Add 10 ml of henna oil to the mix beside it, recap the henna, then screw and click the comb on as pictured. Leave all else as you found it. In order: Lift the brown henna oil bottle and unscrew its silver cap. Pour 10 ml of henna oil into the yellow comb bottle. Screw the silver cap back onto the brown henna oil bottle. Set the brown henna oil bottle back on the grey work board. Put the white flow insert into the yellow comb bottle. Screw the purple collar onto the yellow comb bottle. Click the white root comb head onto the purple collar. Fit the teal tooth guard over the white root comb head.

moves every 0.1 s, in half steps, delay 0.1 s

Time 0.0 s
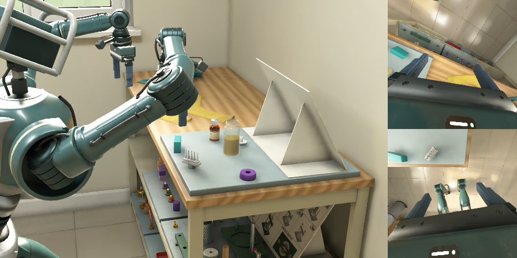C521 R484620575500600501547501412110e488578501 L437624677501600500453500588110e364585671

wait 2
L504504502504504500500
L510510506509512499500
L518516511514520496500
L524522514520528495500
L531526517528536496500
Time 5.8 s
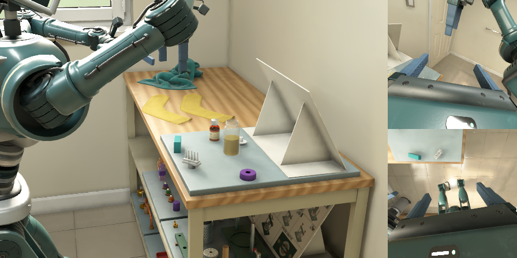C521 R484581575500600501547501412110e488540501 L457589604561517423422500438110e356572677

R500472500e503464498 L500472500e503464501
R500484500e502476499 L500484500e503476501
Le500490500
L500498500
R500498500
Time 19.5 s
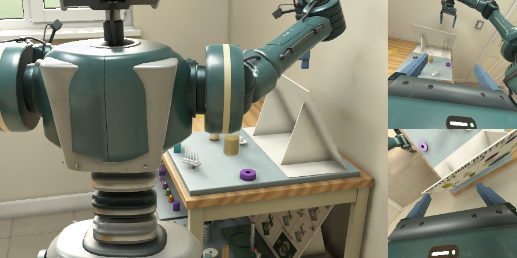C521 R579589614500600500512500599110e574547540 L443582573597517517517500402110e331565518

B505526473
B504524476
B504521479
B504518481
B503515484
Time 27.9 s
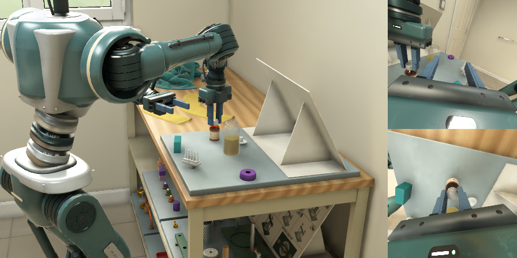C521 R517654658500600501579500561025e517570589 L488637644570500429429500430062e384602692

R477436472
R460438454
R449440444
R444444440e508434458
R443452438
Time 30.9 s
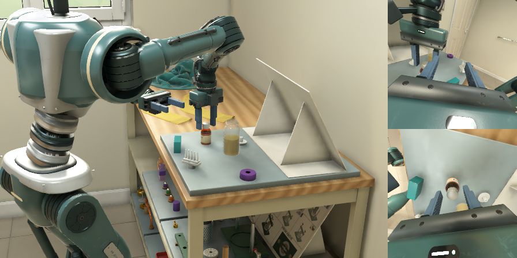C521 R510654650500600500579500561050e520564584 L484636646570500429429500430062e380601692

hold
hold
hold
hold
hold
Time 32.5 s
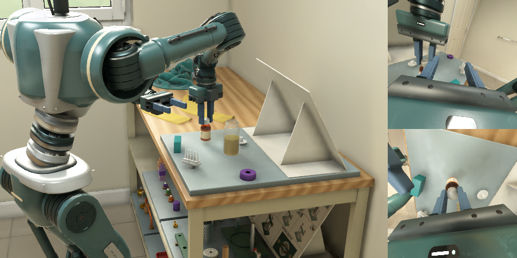C521 R509650649501600500579500561025e520560582 L486636644570500428428500430062e382602692

R456426452 L500500500
R452434449
R459448452
R467462463
R482478481
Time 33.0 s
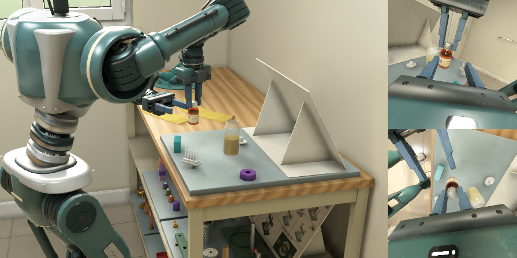C521 R498630636501600500579499561025e522545572 L487636642570500429429500430062e383603692

hold
hold
hold
L517500478
L536502458
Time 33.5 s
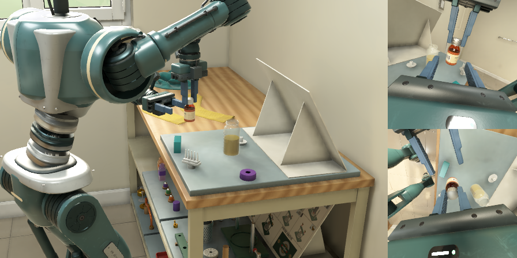C521 R495627634500600500579500561025e522543570 L488636642570500429429500430062e383603692

L542502453e544516488
L539500459e540512489
L529500470e529510490
L520500479e521508492
L511500491e511504496
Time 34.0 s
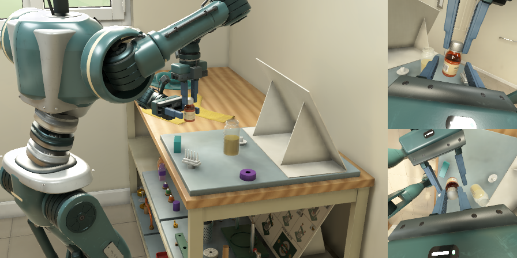C521 R495627634500600500579500561025e522543570 L497637632570500428428500430062e393606689

Le504500500
hold
L499500498500500500466
hold
hold
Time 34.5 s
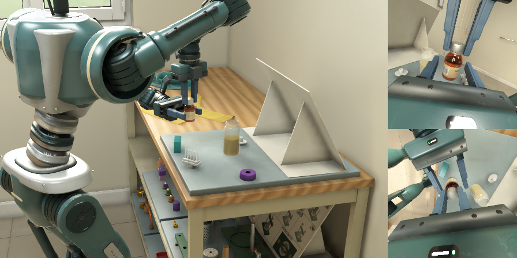C521 R495627634500600500579500561025e522543570 L498637630570500429429500430061e394607688

hold
hold
hold
hold
L500498500500500500493
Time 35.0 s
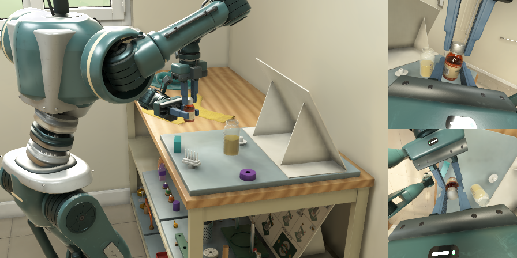C521 R495627634500600499579500561025e522543570 L498637630570500429429500430035e394607688

hold
hold
hold
hold
R500500500500456500500
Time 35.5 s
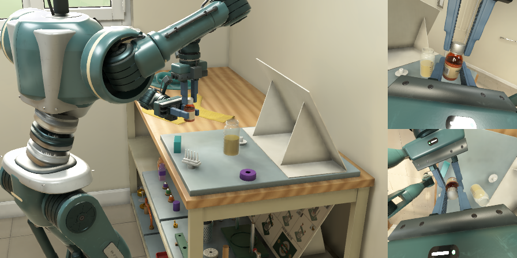C521 R495627634500600499579500561025e522543570 L499637630570500429429500430035e394607688

R500500500500410500500
R499502498500390500500e508516498 L496500498
R500502500498388501500
R500500500498390501500
R501500502501392502500
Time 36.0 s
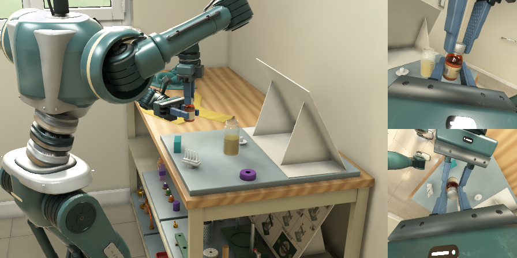C521 R495627634500600499518501598025e523547569 L498637630571500429429499429035e394607688

R503500501501394502500
R500500500500390500500
R501500502500390500500
R501500502498394501500e504512500
R501500502498392501500
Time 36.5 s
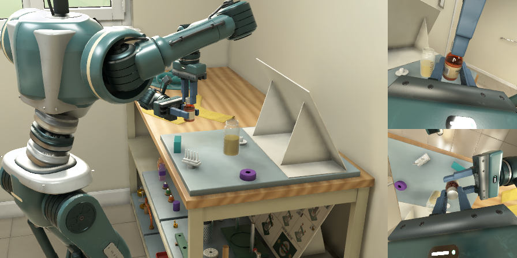C521 R495627634500600500425500567025e526553568 L498637631571500429429499429035e394607688

R501500502500394500500
R500502500500392500500
R501500502500392500500
R501500502498392501500e503508501
R500500500498390501500 L499500498500502500500
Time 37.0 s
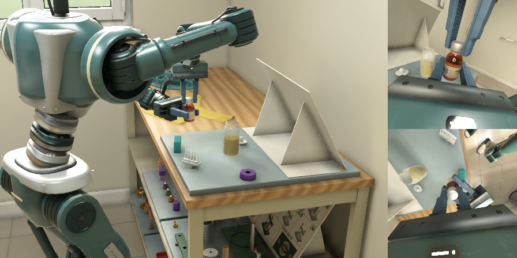C521 R495627634500600500402500483025e528557568 L498637631571500429429500429035e394607688

R500500500500390500500
R500502500500390500500
R501500502500392500500
R501500502498394501500
R500500500498394501500e499504503
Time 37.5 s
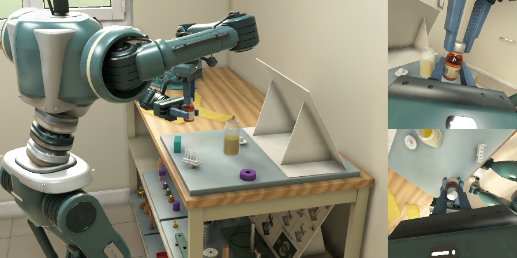C521 R495627634500600500474500403025e529560568 L498637631570500429429500430035e394607688

R500500500500392500500
R500500500501394502500
R500500500498394501500
R500500500500392500500
R500500500500392500500
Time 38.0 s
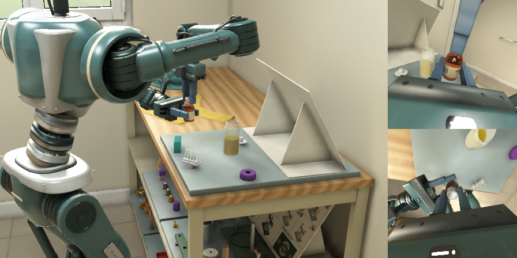C521 R495626634500600499568500427025e529562567 L498637630570500429429500430035e394607688

R500500500500392500500e500502500
R500500500498394501500
R500500500500412500500
R501500502500436500500
R502500499500464500500
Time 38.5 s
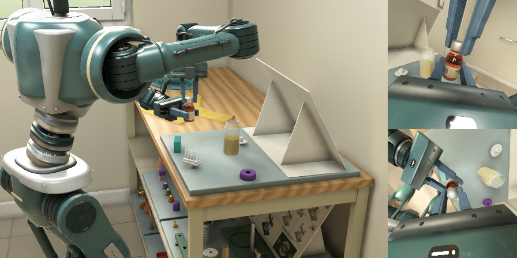C521 R495626634500600500599500513025e529564567 L498637630570500429429500430035e394607688

hold
hold
hold
R500500500500500500510
R500500500500500500509
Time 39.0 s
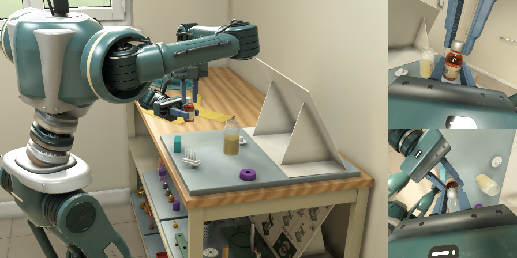C521 R495626634500600500596500529025e529565567 L498637630570500429429500430035e394607688

hold
hold
R500500500499524498500
R500500500501566497500
R500500500502596499500e498492501
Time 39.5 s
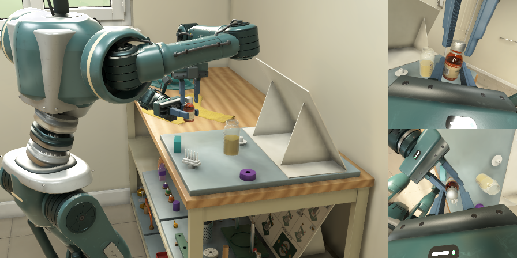C521 R495626634500600499598500522034e529565567 L498637630570500429429500430035e394607688

R500500500500604500500
R500500500500606500500
R500500500502606499500e497486502
R500500500502606499500
R500500500500606500500
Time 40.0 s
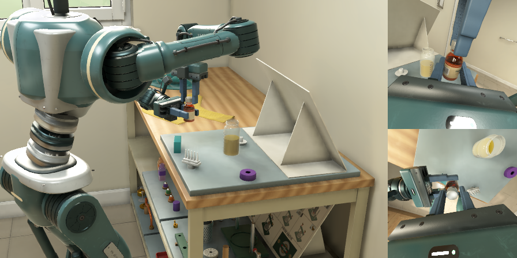C521 R495626634500600500574500433034e529562567 L498637630570500429429500430035e394607688

R500502500500608500500
R500500500501606497500
R498498501501606497500e497484499
R498500501500606500500
R500500500500596500500
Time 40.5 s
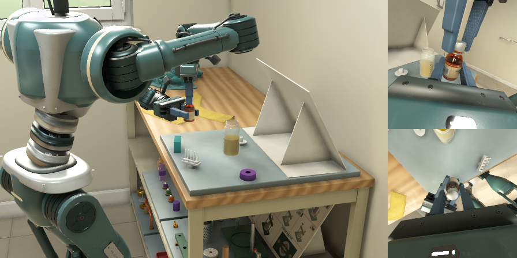C521 R495626634501600500484500401034e528560568 L498637630570500429429500430035e394607688

R502500499502576499500
R500500500502550499485
R500500500500522500500
hold
hold
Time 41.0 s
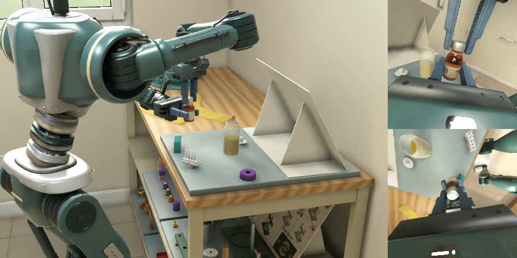C521 R495627634500600500430500428026e528559568 L498637631570500429429500430035e394607688

R502500499500476500500e498494501
R500500500500434500493
R500498500500404500504
R500500500498394501500
R502500499498394501500
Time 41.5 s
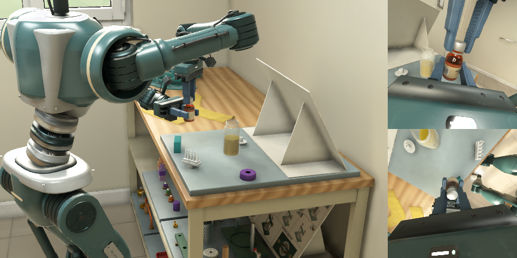C521 R495626634500600500466500406026e528559567 L498637630570500429429500430035e394607688

R501498502500394500500
R500498500500394500500
R500498500498394501500e499504503
R500500500498394501500
R501498502500394500500
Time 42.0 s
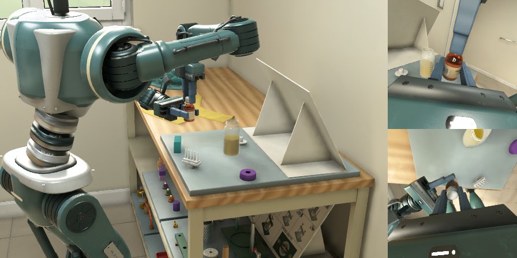C521 R495626634500600499562500421026e529562567 L498637630570500429429500430035e394607688

R501498502500394500500
R501498502500394500500
R500500500500406500500e500500500
R500500500500424500500
R500494500500450500500
